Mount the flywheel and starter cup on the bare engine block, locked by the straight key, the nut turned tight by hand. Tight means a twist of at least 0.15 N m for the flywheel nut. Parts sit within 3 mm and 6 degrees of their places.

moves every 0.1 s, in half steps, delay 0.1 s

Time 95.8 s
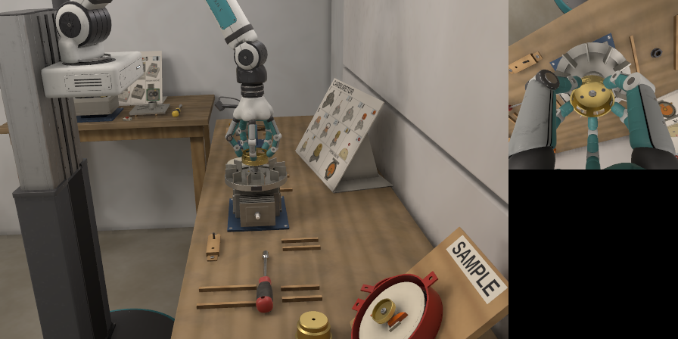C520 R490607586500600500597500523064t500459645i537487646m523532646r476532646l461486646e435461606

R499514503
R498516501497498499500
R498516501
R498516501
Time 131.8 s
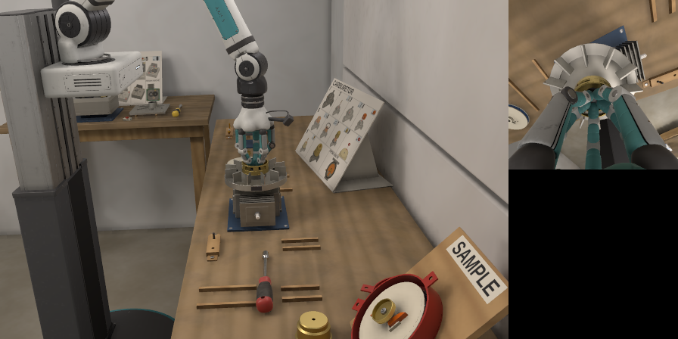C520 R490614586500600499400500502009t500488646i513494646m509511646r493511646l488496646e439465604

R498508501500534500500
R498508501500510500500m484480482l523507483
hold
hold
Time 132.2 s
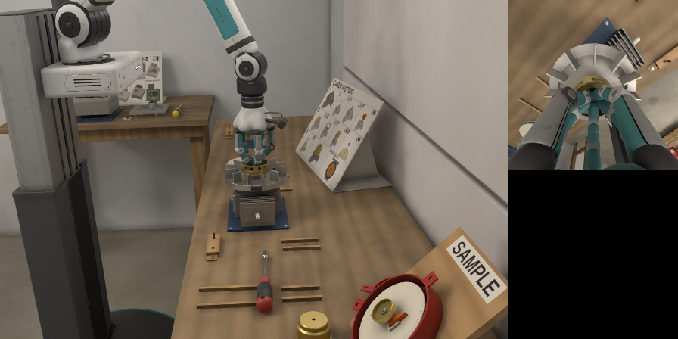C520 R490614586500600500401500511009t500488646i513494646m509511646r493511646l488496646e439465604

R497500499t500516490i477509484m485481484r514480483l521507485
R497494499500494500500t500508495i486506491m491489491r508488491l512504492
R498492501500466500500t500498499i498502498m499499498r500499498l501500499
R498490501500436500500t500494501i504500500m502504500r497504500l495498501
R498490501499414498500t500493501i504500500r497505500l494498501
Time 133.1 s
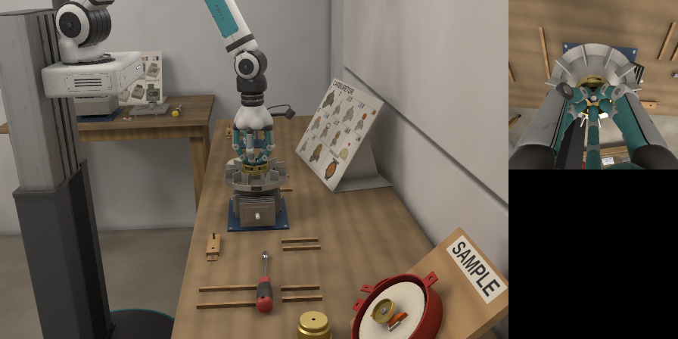C520 R490613586500600500438500421020t500482646i517495646m510515646r489515647l482494647e438464605

R497498499500396500500
R497498499500396500500
R498498501500396500500
R498498501500396500500
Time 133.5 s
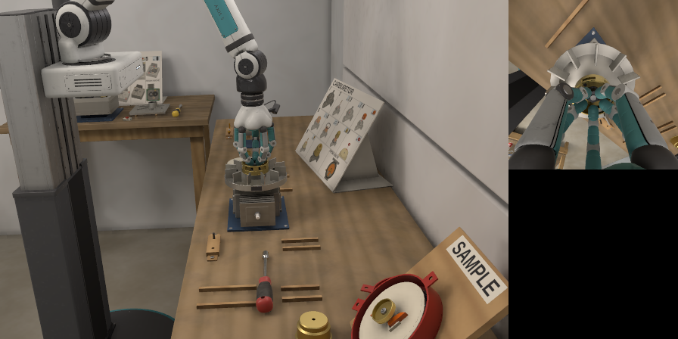C520 R490613587501600500522500402020t500482646i517495646m510515646r490515647l483495647e438464605

R498500501500398500500
R497500499500398500500
R497498499498396501500
R497498499498396501500
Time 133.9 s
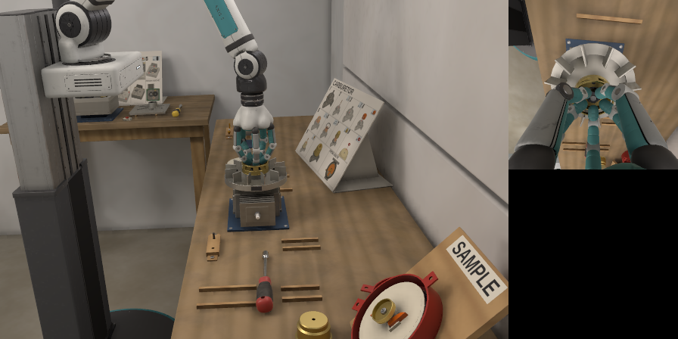C520 R490613586500600500579499439020t500482646i517495646m510515646r490515647l483495647e438464605

R498498501500398500500
R500500500500398500500
R499500498500396500500
R497498499500396500500
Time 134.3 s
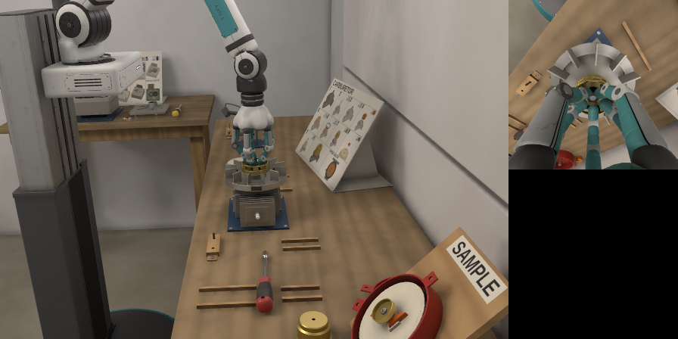C520 R490613586501600500599500513020t500482646i517495646m510515646r490515647l483495647e438464605

R497498499500398500500
R498498501498398501500
R498498501498396501500
R498498501500396500500
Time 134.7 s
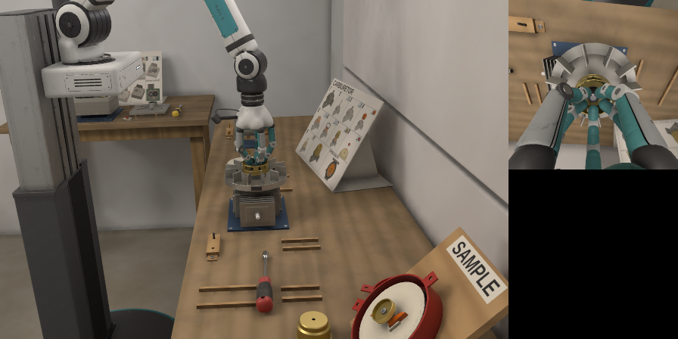C520 R490613587500600499561500579020t500482646i517495646m510515646r490515647l483495647e438464605

R497498499500396500500
R497498499500396500500
R497500499500398500500
R497500499500398500500
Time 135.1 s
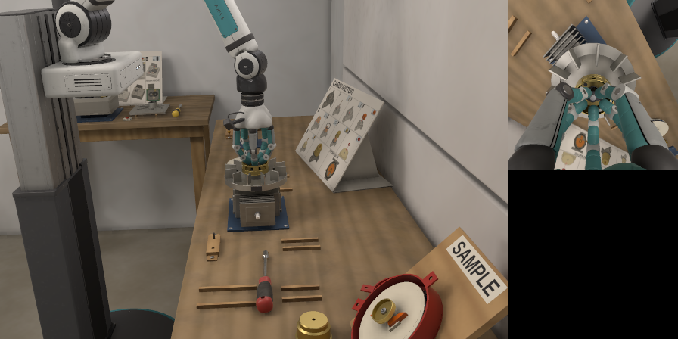C520 R490613586500600500487500599020t500482646i517495646m510515646r490515647l483495647e438464604

R498498501500396500500
R498498501500402500500
R498498501500414500500
R497498499500442500500
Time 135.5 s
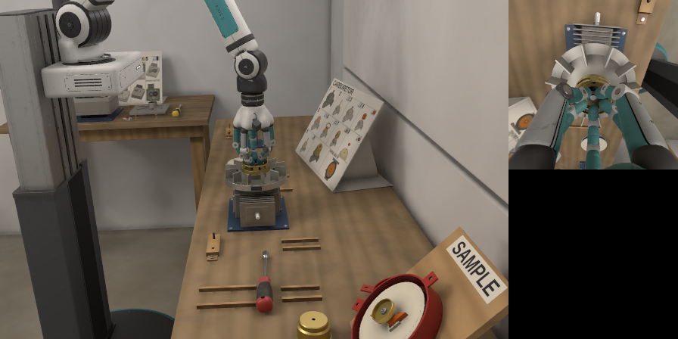C520 R490613587500600500424500565020t500482646i517495646m510515646r490515647l483495647e438464605

R497498499499474498500
hold
hold
R500500500r500499499l501500499
R500506500t500503500i497501500m498497500r502496499l504501499
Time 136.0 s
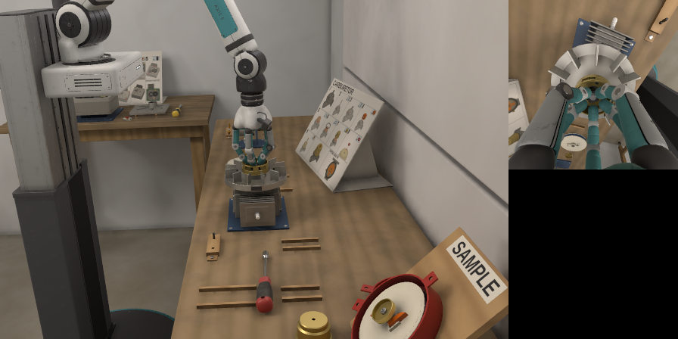C520 R490613586501600500417501556020t500482646i517495646m510515646r490515647l483495647e438464605

R497512499500504500500t500504500i495501500m498496500r503496500l505501500
R497510499500520500500t500504500m498496500
R497506499500542500500t500501500i499500500m500499500r501500500l501500500
R497508499500570500500t500504497i492503495m495494495r504494495l507502495
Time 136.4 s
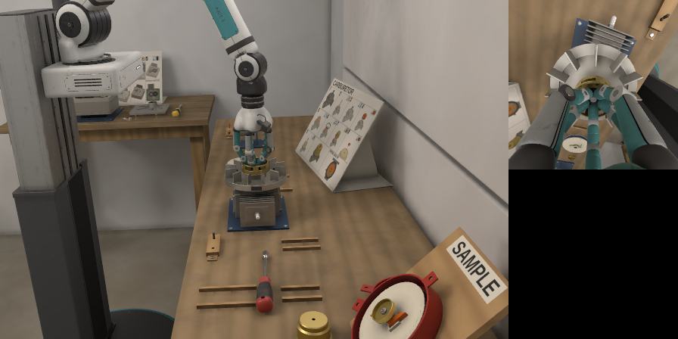C520 R490614587501600500424501565014t500485646i515495647m510512647r492512647l486496647e439465604

R497508499500592500500
R497506499500600500500t500505498i492503496m494494496r504493496l508502496
R497506499500602500500t500503499i492504496m494494496r505493496l508502496
R497506499500602500500t500504499i491504495m494493496r505492496l510503496
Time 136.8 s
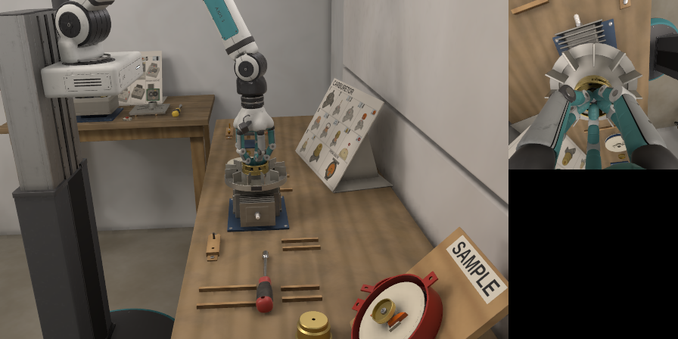C520 R490614587500600499481501598010t500488645i513495646m509511646r492512645l487496646e439465604

R497506499502602499500t500504498i490504494m493492495r506491495l511503495
R497506499502602499500t500505497i488505493m492491493r507490493l512504493
R497508499500604500500t500506496i487505492m491490492r507489492l513504492
R496508500500604500500t500507496i486506492m490489492r508488492l514504492
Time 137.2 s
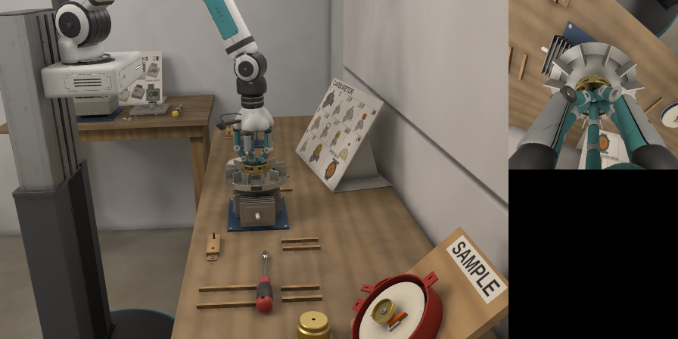C520 R490614587501600499563500578010t500488645i513494646m509510646r493511646l487496646e439465604

R496508500500602500500t500508496i485506491m490488491r509487491l515505491
R496508500503602501500t500509495i484507490m489487490r509486490l516505490
R496508500503602501500i483507489m488486489r510485489l517505489
R496508500500602500500t500510494i482507488m488485488r511484488l519506488
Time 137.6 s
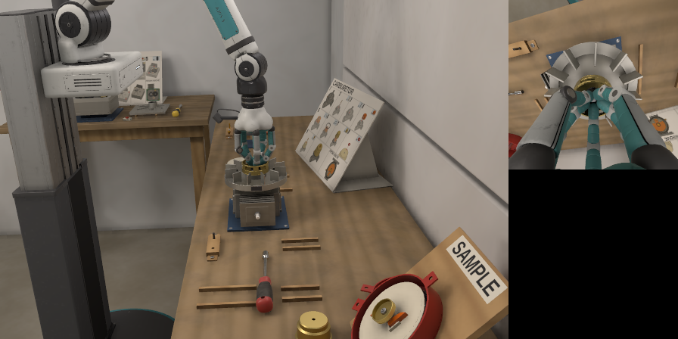C520 R490614586500600500598500522010t500488645i513494646m509510646r493511646l487496646e439465604

R496508502500602500500t500511493i480508487m487484487r511483487l520506487
R496508502502602499500
R496508502502604499500t500512492i478508485m486483485r513481485l522507485
R496508502500604500500t500513491i477509484m485482484l523507484
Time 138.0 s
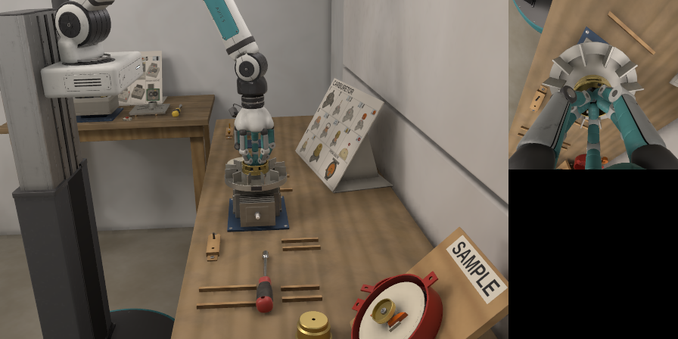C520 R490614586500600500585499448010t500489645i513494646m509510646r493511646l487496646e439465604

R496508502500602500500t500514491i476509483m484481483r514480483l524507483
R496508502502602499500t500515490i475509482m484480482r514479482l525508482
R498508501502602499500i474510481m483479481r515478481l526508481
R498508501500602500500t500516489i473510480r515477480l527508480
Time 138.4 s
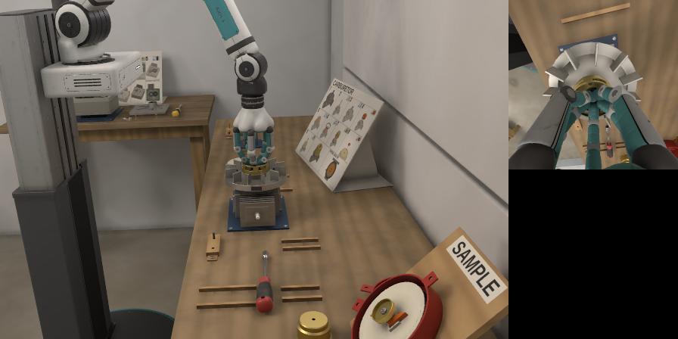C520 R490614586500600500525500403010t500489645i513494646m509510646r493511646l487496646e439465604

R499508503500604500500t500517488i473510478m482478479r516476479l527509479
R499508503501604497500i472511478m482477478r517476478l528509478
R498508501501602497500t500518487i471511476m481476477r517475477l529509477
R498508501500602500500t500519487i470511476m480475476r518474476l530509476
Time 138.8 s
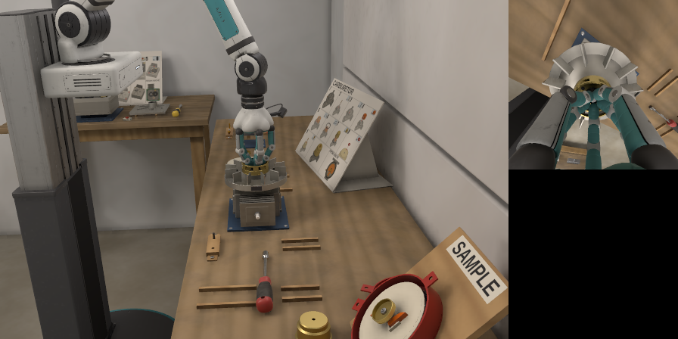C520 R490614586500600500450500413010t500489645i513494646m509510646r493511646l487496646e439465604

R500508500500602500500
R500508500501602497500
R500508500501598497500
R500508500500590500500
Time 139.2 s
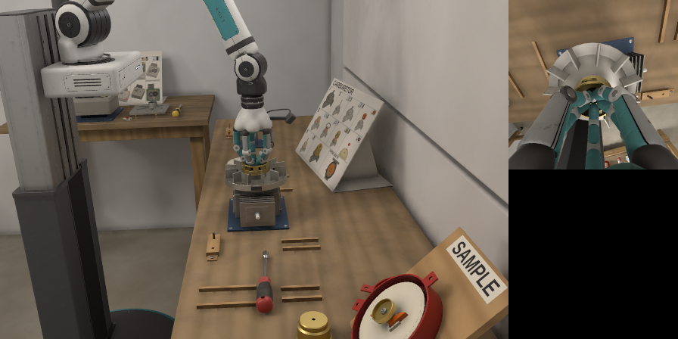C520 R490614587500600500404500471010t500489645i513494646m509510646r493511646l487496646e439465604

R500508500500568500500
R500508500500534500500
hold
hold
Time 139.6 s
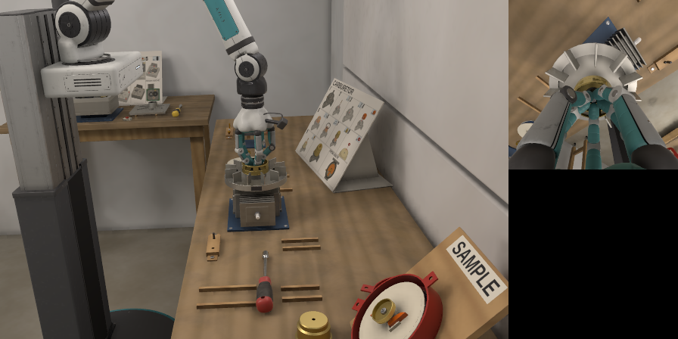C520 R490614587500600500401500511010t500489645i513494646m509510646r493511646l487496646e439465604

R499498498i470511475
R499492498501496497500t500514490i475510481m484480482r514479482l524507482
R499488498501468497500t500504497i490505493m492493493r505491493l510503493
R499486498499436498500t500495502i502501500m500503500r498502500l498499500
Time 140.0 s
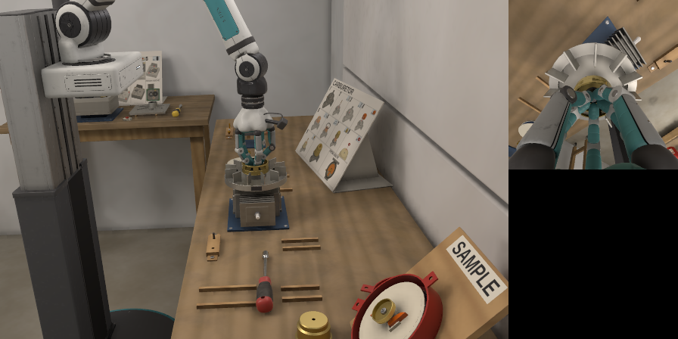C520 R490614587500600500400500506010t500489645i513494646m509510646r493511646l487496646e439465604

R500488500499414498500t500493502i504500500m502504501r496504501l496498501
R498494501500402500500i506499502m504506502l494498502
R497500499498400501500t500496501i504499501l496499501
R497500499498400501500
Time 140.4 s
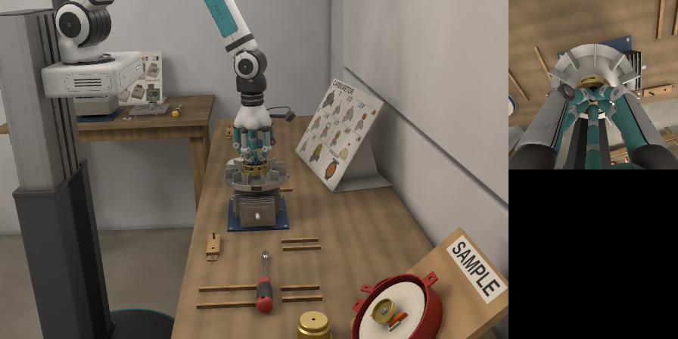C520 R490613586501600500418500443019t500482646i516495646m510514646r490514646l484495646e438464605

R496498502500398500500
R498498501500398500500
R497498499500398500500
R497500499501398502500
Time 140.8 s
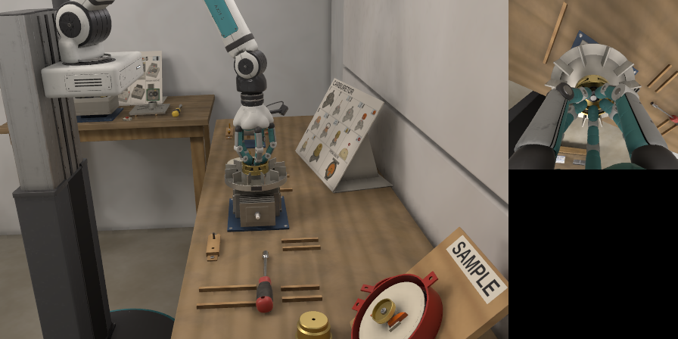C520 R490613587501600500490500400021t500482646i518494647m511515646r489515647l483494646e438464605

R497500499500400500500
R497498499500400500500
R498498501500398500500
R498498501500398500500
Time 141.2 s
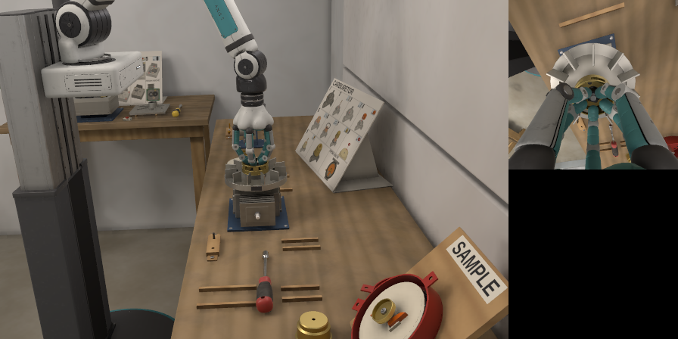C520 R490613586500600500554500416021t500482646i518494647m511515646r489515647l483494646e438464605

R497500499498400501500
R497500499498400501500
R498498501500398500500
R500498500500398500500
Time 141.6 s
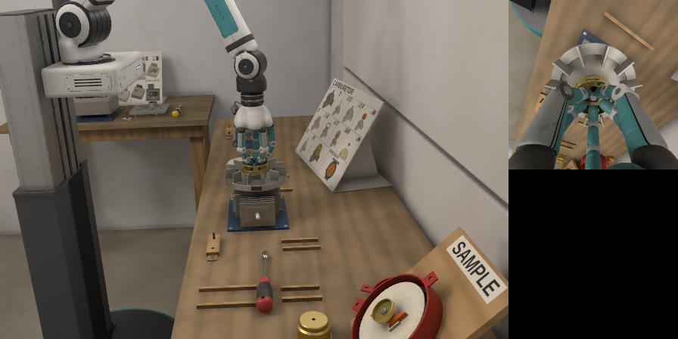C520 R490613587500600500598500478021t500482646i518494647m511515646r489515647l483494646e438464605

R497498499500398500500
R497498499500398500500
R497498499500406500500
R498498501500416500500
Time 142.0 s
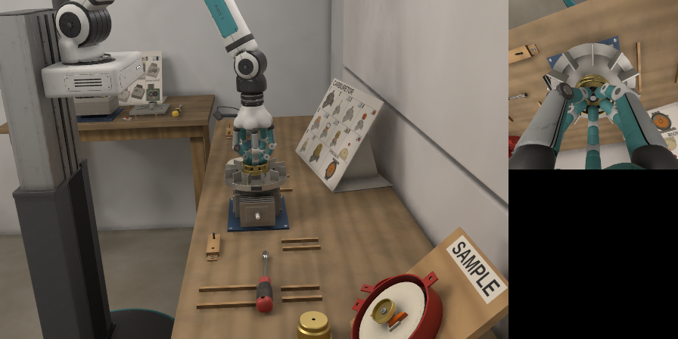C520 R490613586500600500585500552021t500482646i518494647m511515646r489515647l483494646e438464604

R498500501500440500500
R498500501500474500500
R497498499
hold
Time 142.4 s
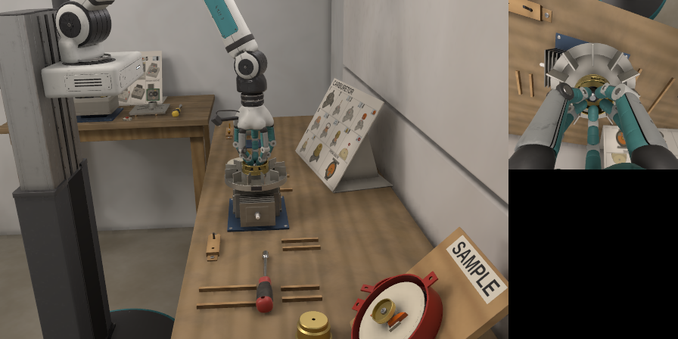C520 R490613587500600500562500578021t500482646i518494647m511515646r489515647l483494646e438464604

hold
R498504501t500504500i496501500m498498500r502497500l503501500
R500512500t500505500i495501500m497497500r503496500l504501500
R499514498500512500500t500505500i495502500m497496500r503496500l504501500
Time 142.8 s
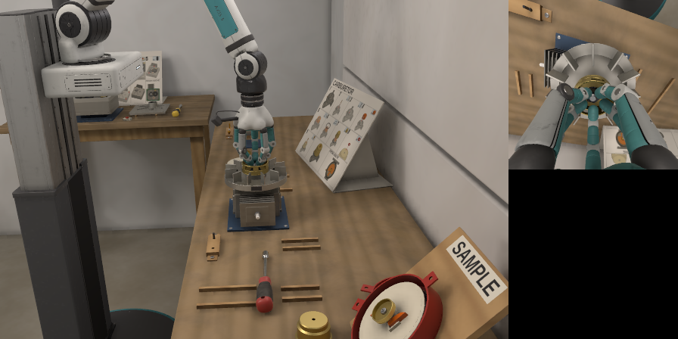C520 R490614587500600500563500577015t500486646i515495647m509513647r491513647l485495647e439465604

R497508499500532500500t500504500i495502500m497496500r503496500l505501500
R497506499499558498500t500504498i492503496m496494497r504494496l507502497
R498508501500586500500t500504497i492503495m495494495r505493495l507502495
R498508501500602500500t500506497i489504494m494492495r506491495l509503495
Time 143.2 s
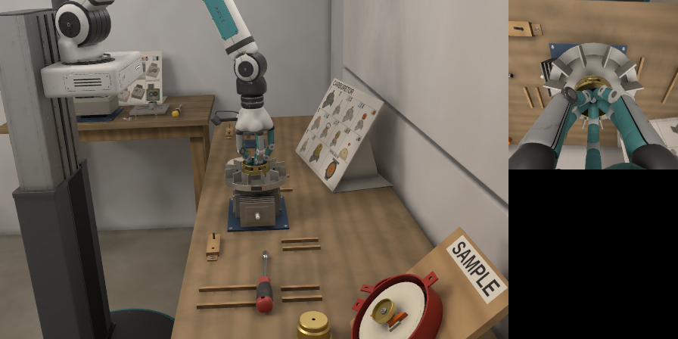C520 R490614587500600500589500546010t500488646i513495647m508511646r492511646l487496646e439465604

R497508499500608500500t500506497i489505494m494492495r506491495l510503495
R497508499500608500500t500507497i488505494m493491495r507490494l511504495
R497508499500608500500t500508496i487506492m492490493r508489493l512504493
R497508499502606499500t500509495i486506491m492489492r508488491l513504492
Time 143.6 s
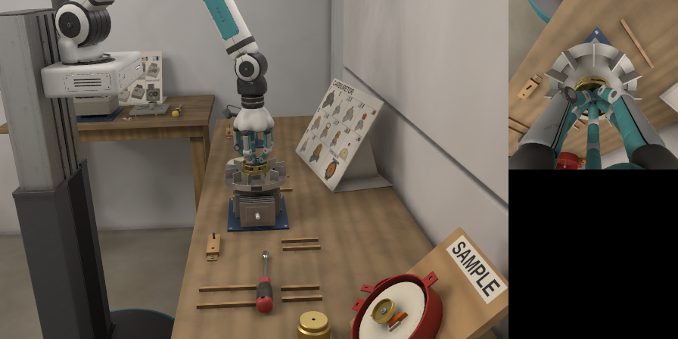C520 R490614586500600499595500467009t500488646i513495647m508511646r493511647l487496646e439465604

R497508499502606499500t500510495i484506491m491488492r509487491l514505492
R496508500500608500500t500511494i483507490m490487491r510486490l515505491
R496508502500608500500i482507488m490486489r510485489l517505489
R496510500500608500500t500512493i481507488m489485489r511484488l518506489
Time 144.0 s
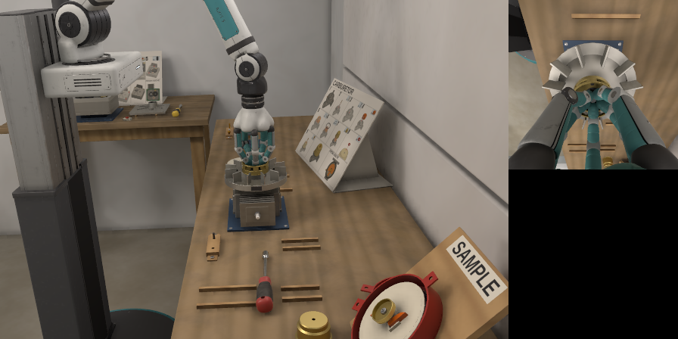C520 R490614586500600500533500406009t500488646i513495647m508511647r492511647l487496646e439465604

R496510500500608500500t500513492i480508487m489484488r512483487l519506488
R496510502500606500500
R496512502502606499500t500512493i481507488m489485489r512484488l518506489
R498512501502608499500r511484488l517505489
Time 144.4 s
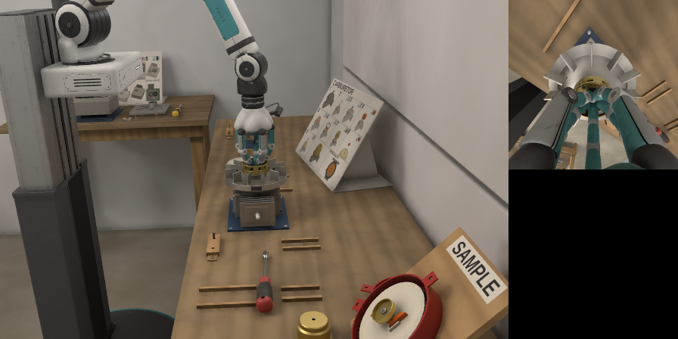C520 R490614586500600500464500407009t500489646i513495647m508511647r492511647l488496646e439465604

R498514501500608500500i482507488m490486489r511485489
R498514501500606500500t500511493
R498514501500608500500i483508489l517504490
R497514499500602500500
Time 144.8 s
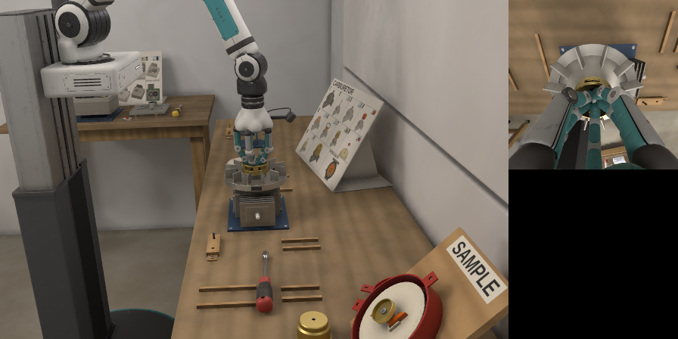C520 R490614587500600500408500461009t500489646i512492647m511508646r496513646l486500646e439465604

R497514499500590500500
R497514499502562499500t500512493i482510488m485488489r507481488l520499488
R497514499502528499500t500512493i482510487m484488488r506479487l521498488
R498512501500508500500t500512493i481510487m483488488l523497487
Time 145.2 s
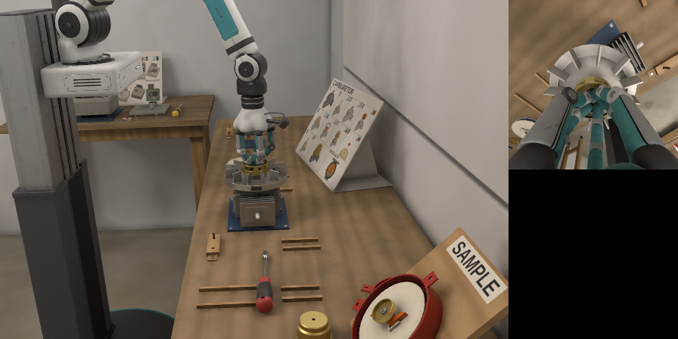C520 R490614586501600500400501505010t500490645i511492646m513506646r499515646l485505646e439465604

hold
hold
Rm485487488r507480487l522499487
R498502501t500510494i484509489m486490490r505482489l519498489
R498492501500496500500t500502498i493506495m491498495r500490495l510496495
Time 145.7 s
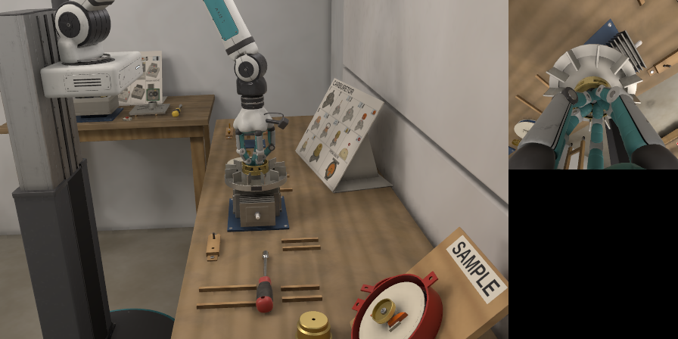C520 R490614586500600499400500506010t500490645i511492646m513506646r500514646l485505646e439465604

R498488501500468500500t500495500i503502499m497506499r494498499l500493499
R498486501500438500500t500493501i506501500m499508501r492502501l497492501
R500488500500430500500m501507502r491502501l496492501
R497498499500434500500m501505502r494502501l497495501
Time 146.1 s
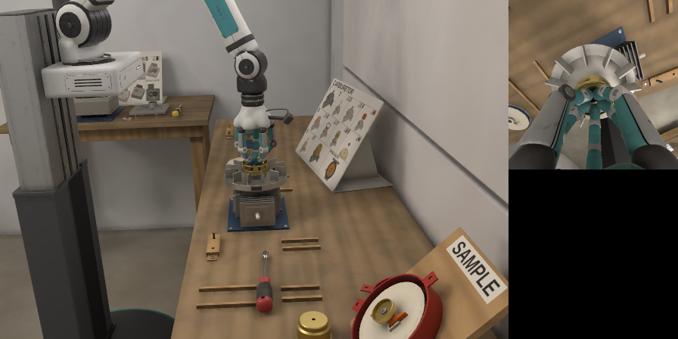C520 R490613587500600499405500469017t500484646i515494646m510512646r492514646l484497646e438464605

R497500499500438500500i502500501r497500501
R497500499500436500500r499500500l500499500
R498498501500430500500
R498498501500430500500
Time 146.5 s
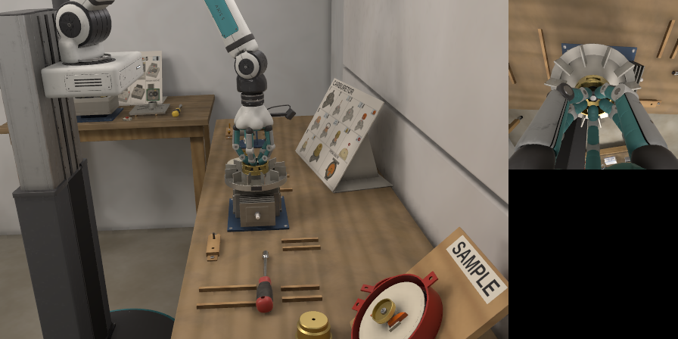C520 R490613586500600499432500427020t500482646i517494647m511514647r489515646l483494646e438464605

R497498499500456500500
hold
hold
hold
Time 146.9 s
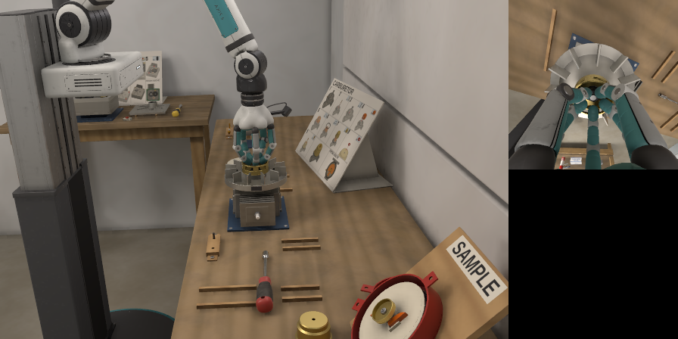C520 R490613586500600499448500415020t500482646i517494647m511514647r489515646l483495646e438464605

R498510501t500503500i496502500m498497500r502498500l502501500
R498520501t500505500i495502500m497496500r503497500l504501500
R498520501i495502500m497496500r503496500
R497516499500502500500t500499500i499500500m500499500r500499500l499500500
R497518499500522500500t500505497i492503495m495493495r505493495l507502495
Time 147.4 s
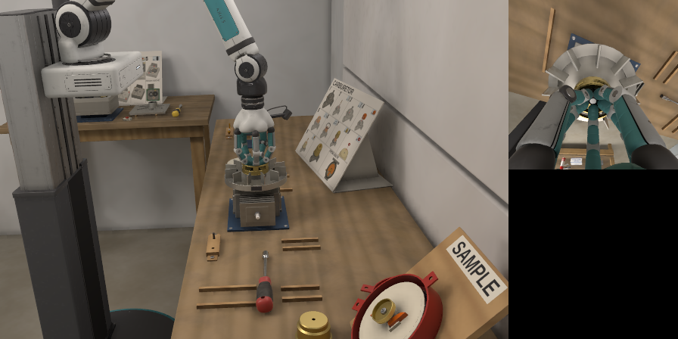C520 R490615586501600499447500415015t500486647i514495647m509513647r490513647l485495647e440465604

R498520501502548499500l507502496
R496518502502572499500r505494496
R496518502503588501500
R496520502501590502500i493505496m493495496r504493496l508500497
